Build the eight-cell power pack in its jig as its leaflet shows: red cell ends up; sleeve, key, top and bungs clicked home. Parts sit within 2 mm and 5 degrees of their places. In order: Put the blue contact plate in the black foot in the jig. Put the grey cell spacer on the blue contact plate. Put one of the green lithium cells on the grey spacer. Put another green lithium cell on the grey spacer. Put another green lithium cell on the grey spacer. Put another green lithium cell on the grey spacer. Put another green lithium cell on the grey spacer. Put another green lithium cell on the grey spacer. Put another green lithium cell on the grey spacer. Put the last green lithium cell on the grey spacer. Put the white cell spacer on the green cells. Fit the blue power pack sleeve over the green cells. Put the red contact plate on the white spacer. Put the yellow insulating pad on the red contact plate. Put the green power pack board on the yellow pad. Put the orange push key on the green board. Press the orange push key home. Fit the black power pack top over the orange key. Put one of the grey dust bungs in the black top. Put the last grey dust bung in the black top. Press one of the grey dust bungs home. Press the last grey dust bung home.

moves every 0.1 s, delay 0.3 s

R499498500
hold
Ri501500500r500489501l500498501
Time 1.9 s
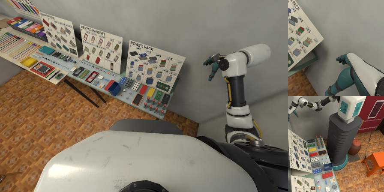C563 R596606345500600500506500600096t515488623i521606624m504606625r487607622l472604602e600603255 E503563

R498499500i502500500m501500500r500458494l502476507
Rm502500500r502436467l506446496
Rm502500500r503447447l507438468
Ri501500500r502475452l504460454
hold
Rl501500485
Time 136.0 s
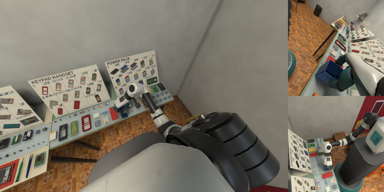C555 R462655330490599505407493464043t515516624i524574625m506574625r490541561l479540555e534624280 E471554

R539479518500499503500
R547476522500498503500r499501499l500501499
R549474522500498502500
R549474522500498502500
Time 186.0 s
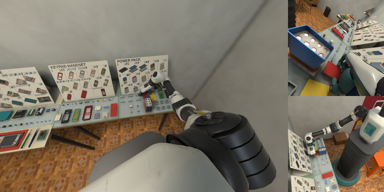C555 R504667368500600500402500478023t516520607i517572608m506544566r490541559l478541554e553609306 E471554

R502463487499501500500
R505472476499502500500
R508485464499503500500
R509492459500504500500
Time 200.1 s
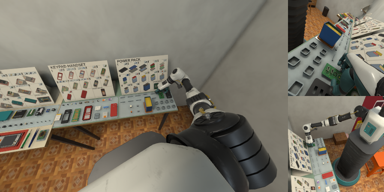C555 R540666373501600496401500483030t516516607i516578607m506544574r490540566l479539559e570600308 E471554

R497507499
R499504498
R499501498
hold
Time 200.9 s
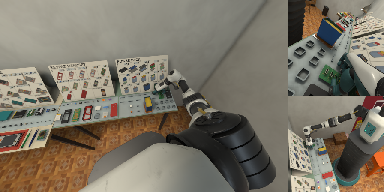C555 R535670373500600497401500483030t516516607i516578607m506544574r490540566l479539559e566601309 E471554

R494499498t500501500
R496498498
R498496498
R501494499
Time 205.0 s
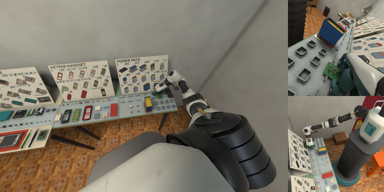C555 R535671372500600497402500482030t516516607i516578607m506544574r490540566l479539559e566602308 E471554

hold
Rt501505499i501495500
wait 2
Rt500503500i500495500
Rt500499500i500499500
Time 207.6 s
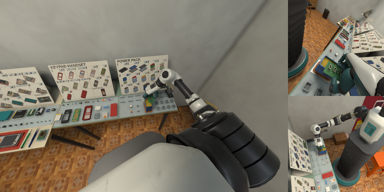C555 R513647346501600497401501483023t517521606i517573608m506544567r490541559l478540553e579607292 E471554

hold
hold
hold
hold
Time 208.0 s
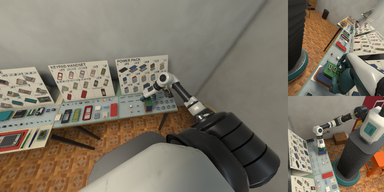C555 R510648342500600497401500483023t517521606i517573608m506544567r490541559l478540553e578609290 E471554

R499499500
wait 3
R499501499498500500500
R499503500495500501500
R499505500495500501500
R500504500496500500500
R500503499
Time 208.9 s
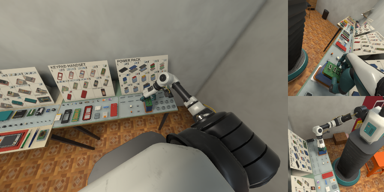C555 R510648342500600496401500483023t517521606i517573608m506544567r490541559l478540553e578609290 E471554

hold
R499500500
hold
hold
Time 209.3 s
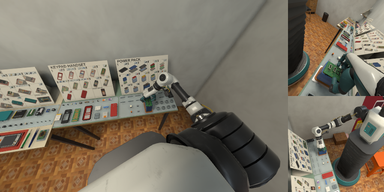C555 R510650342500600490401498483023t517521606i517573608m506544567r490541559l478540553e576610291 E471554

hold
Rt500501500i500498499
Rt499500500i500499500
Rt500498500i500502500
Rt499496500i500505500
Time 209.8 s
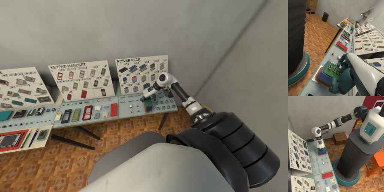C555 R510650342500600490401498483023t517521606i517573608m506544567r490541559l478540553e575610291 E471554

R499497499t499495500
R499495499t500497501m500500503r500500502l500500502
R499489499t500499500m500500505r500499505
R500483499i499500500m500500506
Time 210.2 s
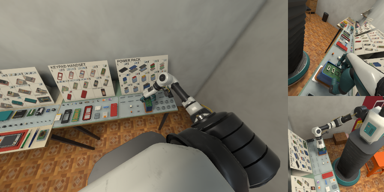C555 R510650342500600490401498483027t516518607i517576608m506544567r490541559l478540553e575610291 E471554

R500481499r500499504l500500502
R499483499m500500503
R499489499
Rr500500501l500500502
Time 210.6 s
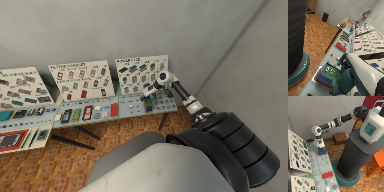C555 R510646342500600490401498484029t516516607i516578608m506544572r491540564l478540555e576609292 E471554

Rl501499503
hold
hold
R508505510503501505500
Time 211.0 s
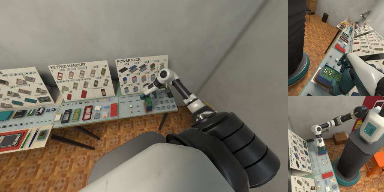C555 R510643342500600490401498484029t516516607i516578608m506544574r491540566l478540558e577608293 E471554

R516511520506502509500
R519516521507502509500
R513515516505502507500
R506512508
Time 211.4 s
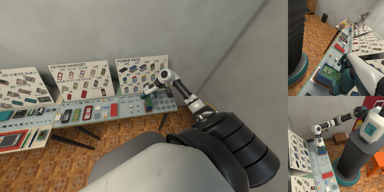C555 R512644345496600492401495484029t516516607i516578608m506544574r491540566l479539560e578608293 E471554

R501508503
R499505500501500500500
R499503499
R499501498
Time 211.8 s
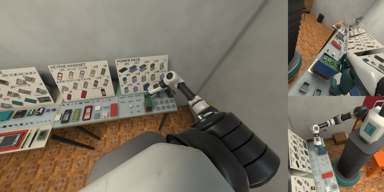C555 R516650350488599498402487486029t516516607i516578608m506544574r491540566l479539560e581606291 E471554

R500500497
R500499497
R500499497
R499499497
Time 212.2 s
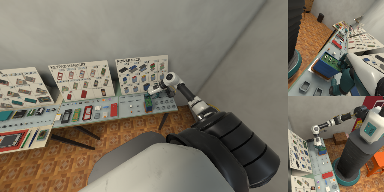C555 R516651350488599498402487486029t516516607i516578608m506544574r491540566l479539560e581607291 E471554

R499498497
R500495497
R499491497500500499500
R495483494501500496500
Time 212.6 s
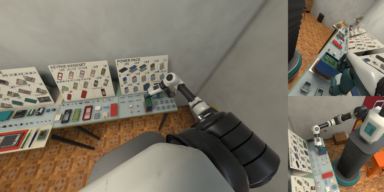C555 R516652349488599499402488486029t516516607i516578608m506544574r491540566l479539560e582607290 E471554

R489476490501500493500
R487477487501500492500
R487484487501500492500
R492492491
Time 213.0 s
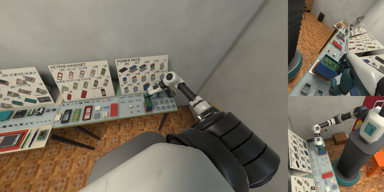C555 R515648348491600499401491486029t516516607i516578608m506544574r491540566l479539560e583606290 E471554

R496496496
R499498499500500499500
hold
hold
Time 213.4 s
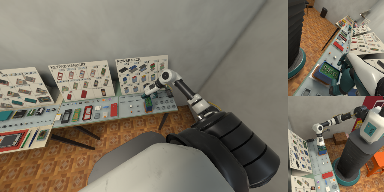C555 R512642344499600500401500486029t516516607i516578608m506544574r491540566l479539560e583605291 E471554

hold
hold
hold
R498499499
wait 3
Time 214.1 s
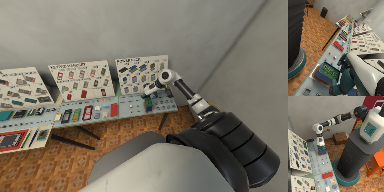C555 R512642344500600500401500486029t516516607i516578608m506544574r491540566l479539560e582606291 E471554

hold
Rt501498504i499503505
Rt503491512i498512513
Rt500482516i499522515
Rt497476512i500523510
Rt499481505
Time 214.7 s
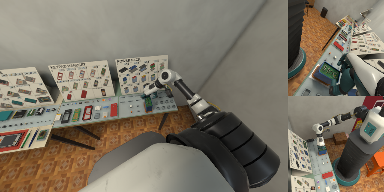C555 R511642344500600500401500486031t516515609i515580611m506544574r491540566l479539560e582606291 E471554

Rt500489500i501506500
Rt500496499
hold
Rt499499500
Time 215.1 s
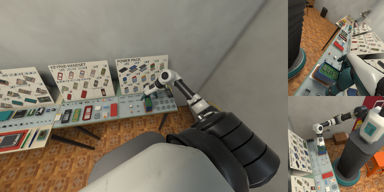C555 R511642344500600500401500486069t516491624i515605624m506544574r491540566l479539560e582606291 E471554

hold
hold
R490499496t500514502i500493502
R480499492t500512502i500488502
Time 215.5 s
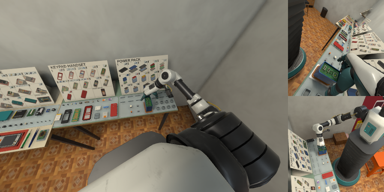C555 R511642344500600500401500486072t515488623i515606624m506544574r491540566l479539560e582606291 E471554

R467499486t500513501
R458499483t500509499i500488500
R453501481t500509499i500490499
R452504482t500511500i500490500
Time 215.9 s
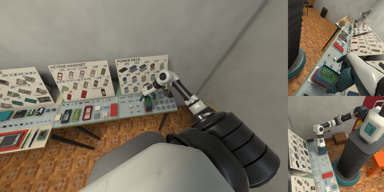C555 R507643342500600500401500486056t515499625i515597626m506544574r491540566l479539560e579608291 E471554

R458516483t500513500i500488500
R464528486500500501500t500512500i500487500
R471536487t500509500i500488500
R475535489t500508500i500488500
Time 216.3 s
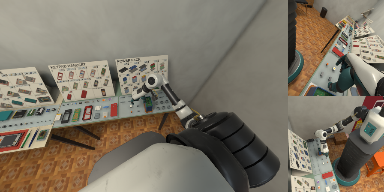C555 R490644336500600500401500486039t515510624i515584625m506544574r491540566l479539560e564617288 E471554

R482529492t500508500i500489500
R489520496500500500500t500509500i500494500
R496510498t500503500i500496500
R498503499t500504500
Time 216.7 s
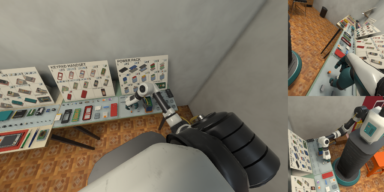C555 R479657331500600500401500486019t515522625i515569626m506544574r491540566l479539560e551624280 E471554

Rt500503499i500495499
Rt501510497i502489497m500500498r499501498l500500498
Rt500501500i499500500m500500501r499500500l500499500
Ri499503501m500500501
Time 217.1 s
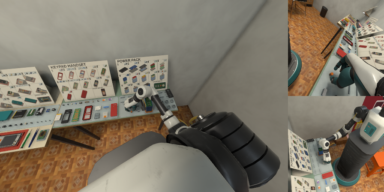C555 R477662331500600500401500486010t515528625i515564626m506544574r491540566l479539560e548625278 E471554

R500499499m500500501r500500501l500500501
R500504499
R500509499i500501500
R499511499
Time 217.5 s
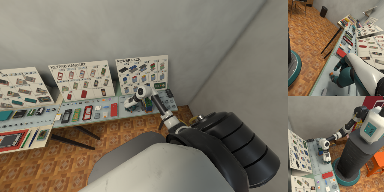C555 R477662331500600500401500486006t515531624i515562625m506544575r490540566l479539559e548625278 E471554

R499509500
hold
hold
hold
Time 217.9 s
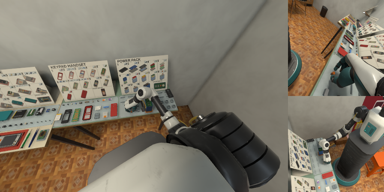C555 R477665331500600500401500486008t515530624i515563626m506544574r490540566l479539560e548625277 E471554

Rt500505500i501495500
hold
Rt500505500i501495500
Rt500505500i500495500
Rt500505500i500495500
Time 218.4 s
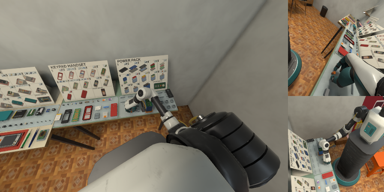C555 R477666331500600500401500486005t515532624i516561626m506544574r490540566l479539560e548625277 E471554

Rt500503499i500497499
Rt500507497i501493497m500500498r500500498l500500498
Rt501508496i502491496m500500497r500500497l501500497
Rt501510497i502490497m500500497
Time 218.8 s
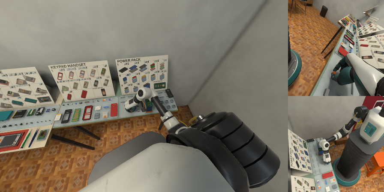C555 R477666331500600500401500486000t515535625i516557626m506544574r490540566l479539560e548625277 E471554

R499497499m500500497r500500497l501501497
R499495499i501491497m500500497r500500497
R499491499m500500497l500500498
R501488500t500506499i500493498m500500497r500500497l500500498
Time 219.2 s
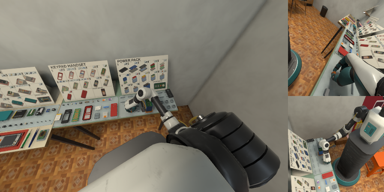C555 R477666331500600500401500486000t515536624i517556626m506544571r490540563l479539557e548625277 E471554

R508483503501499501500t500505499i500495499m500500497r500501498
R518479506503499503500l500501499
R530472510504499505500t501505498i501495498m500500499
R538467513504499507500m500500501r500501501l500500501
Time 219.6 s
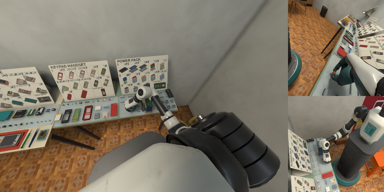C555 R477663331500600500401500486000t515536625i516556626m506544568r490540560l479540554e548625277 E471554

R542463515505499507500
R543463516505499507500t501507498i501494498
R545472516506499508500i501493498m500500499r500501499l501500499
R545484517506499508500t500508498i501492498m500500498
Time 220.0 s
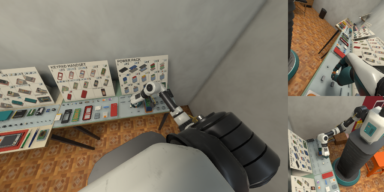C555 R489652335492600505402493484000t515536624i516557626m506544567r490541560l478540554e561621281 E471554

R537498513505500506500t500509498i501491497r500501498l500501498
R524506509503500504500i502490497m500501497r499501498
R511507504t501509497r499501498l500501498
Rm500501498r500501498
